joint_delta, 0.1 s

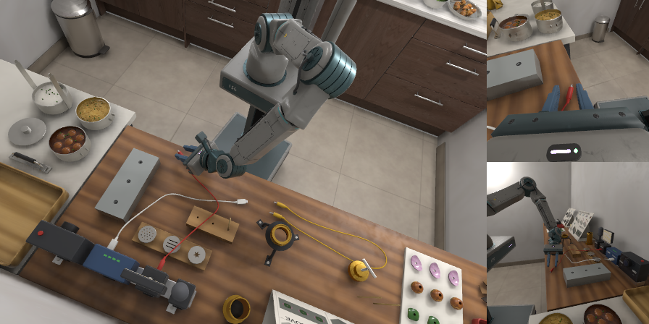R joints -44 58 -35 114 148 -41 140, 483 -62 39, -4 -81 -58, -100 5 0, 32. Torso joints 584. Base. Camera 842 254 881, -46 -14 -88, -51 85 14

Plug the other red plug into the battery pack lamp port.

R506500507498501493504500 B500500500
